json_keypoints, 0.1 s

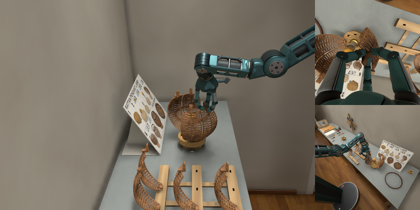R 554 244 244, 3 0 -100, -34 94 -1, 14, tips 0 -14 151, 16 9 152, -13 7 152. Base. Camera -116 1244 855, 62 -65 -44, -74 -67 -7
{"arm": {"points": [550.0, 244.4, 364.1, 559.6, 228.4, 244.3, 548.0, 260.5, 244.0], "thumb": [0.0, -13.8, 151.3], "index": [15.5, 9.0, 152.1], "middle": [-12.5, 7.2, 151.9]}, "base": [0.0, 0.0, 0.000]}

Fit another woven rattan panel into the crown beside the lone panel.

{"arm": {"points": [550.0, 244.5, 363.1, 557.2, 235.1, 243.2, 550.4, 253.9, 243.0], "thumb": [0.0, 2.6, 142.4], "index": [-6.5, -5.0, 137.6], "middle": [10.0, -6.3, 135.9]}, "base": [-0.1, 0.0, 0.000]}
